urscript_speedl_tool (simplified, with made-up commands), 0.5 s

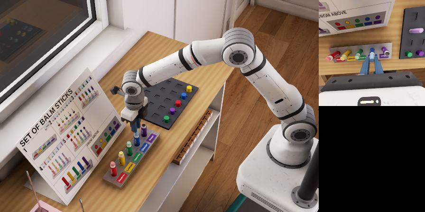R -88 1225 1076, 0 100 0, 49 0 87, 14. Camera 2148, 0 72 70, 100 0 0

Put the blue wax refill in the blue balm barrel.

speedl(in_tool([0.000, 0.001, 0.053, 0.00, 0.00, 0.00]), a=5)
rq_move(233)
